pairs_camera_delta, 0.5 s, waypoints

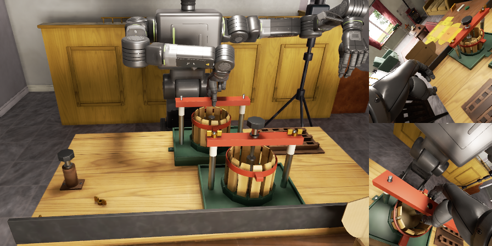R 112 -94 1148, 0 88 47, -7 -47 88, 52, tips 15 13 125, 24 80 126, 6 80 126, -10 41 59, -21 40 53. L 547 -176 995, -1 89 46, 19 -45 87, 19, tips 15 -29 125, 24 -64 126, 7 -64 126, -10 -40 66, -21 -39 60. Base. Camera 674, 0 -89 -46

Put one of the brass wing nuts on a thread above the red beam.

R: position x=-7 y=-20 z=-17 rotation rx=+0.0 ry=+3.6 rz=+2.0 grip=+1 thumb thumb_x=+0 thumb_y=-1 thumb_z=+0 index index_x=+0 index_y=+1 index_z=+0 middle middle_x=+0 middle_y=+1 middle_z=+0 ring ring_x=+0 ring_y=-1 ring_z=+5 little little_x=+0 little_y=-1 little_z=+4 | L: position x=+0 y=+0 z=+0 rotation rx=+0.0 ry=+0.0 rz=+0.0 thumb thumb_x=+0 thumb_y=+0 thumb_z=+0 index index_x=+0 index_y=+0 index_z=+0 middle middle_x=+0 middle_y=+0 middle_z=+0 ring ring_x=+0 ring_y=+0 ring_z=+0 little little_x=+0 little_y=+0 little_z=+0 | base forward=+0 left=+0 turn_left=+0.0
